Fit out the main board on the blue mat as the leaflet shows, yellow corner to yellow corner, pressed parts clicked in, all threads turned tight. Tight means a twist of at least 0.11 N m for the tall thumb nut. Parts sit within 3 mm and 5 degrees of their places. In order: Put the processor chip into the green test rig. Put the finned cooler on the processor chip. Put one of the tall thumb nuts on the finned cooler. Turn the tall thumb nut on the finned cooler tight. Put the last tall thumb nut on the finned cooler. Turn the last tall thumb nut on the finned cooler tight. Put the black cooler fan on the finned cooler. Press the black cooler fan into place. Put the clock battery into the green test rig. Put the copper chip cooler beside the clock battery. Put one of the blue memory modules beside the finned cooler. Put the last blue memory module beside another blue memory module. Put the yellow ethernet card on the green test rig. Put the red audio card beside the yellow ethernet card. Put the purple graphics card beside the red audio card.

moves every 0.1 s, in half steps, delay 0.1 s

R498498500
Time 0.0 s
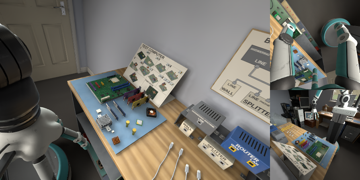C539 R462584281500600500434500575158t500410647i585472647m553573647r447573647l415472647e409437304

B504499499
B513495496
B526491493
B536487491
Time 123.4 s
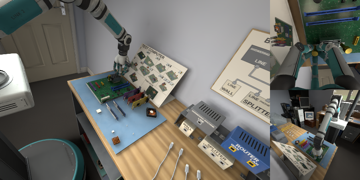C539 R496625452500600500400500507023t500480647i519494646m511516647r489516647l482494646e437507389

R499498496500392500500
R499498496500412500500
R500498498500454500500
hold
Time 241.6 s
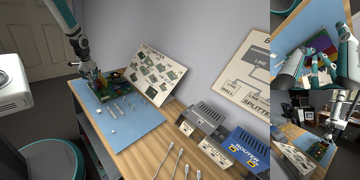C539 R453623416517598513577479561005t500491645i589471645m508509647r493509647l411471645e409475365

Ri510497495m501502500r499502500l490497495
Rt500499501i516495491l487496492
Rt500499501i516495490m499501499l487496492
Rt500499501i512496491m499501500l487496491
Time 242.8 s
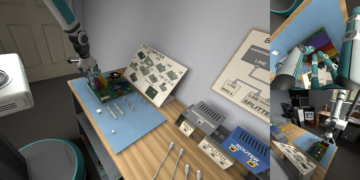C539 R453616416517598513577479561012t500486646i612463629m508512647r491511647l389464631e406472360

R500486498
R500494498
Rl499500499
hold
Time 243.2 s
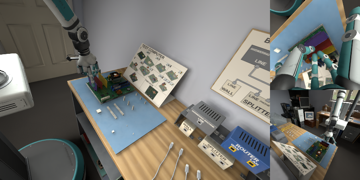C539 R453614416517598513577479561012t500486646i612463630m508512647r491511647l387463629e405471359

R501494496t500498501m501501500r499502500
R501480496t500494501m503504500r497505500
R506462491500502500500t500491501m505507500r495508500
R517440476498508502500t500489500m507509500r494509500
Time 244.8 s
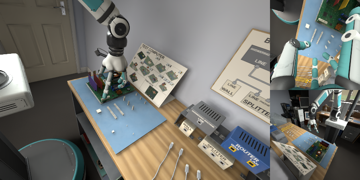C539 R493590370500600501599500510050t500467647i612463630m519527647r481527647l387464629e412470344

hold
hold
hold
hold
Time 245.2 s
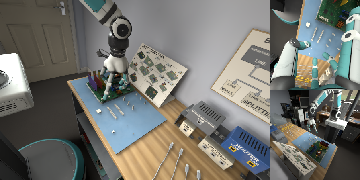C539 R493590369500600500600500509050t500467647i612463630m519527647r481527647l387464629e413471344

hold
hold
hold
hold
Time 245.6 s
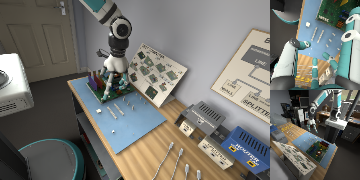C539 R493590369500600500600500509050t500467647i612463630m519527647r481527647l387464629e413471344

hold
hold
hold
hold
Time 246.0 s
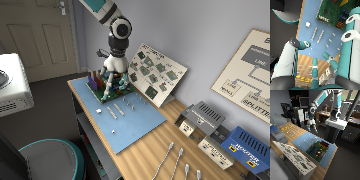C539 R493590369500600500600500509050t500467647i612463630m519527647r481527647l387464629e413471344

done
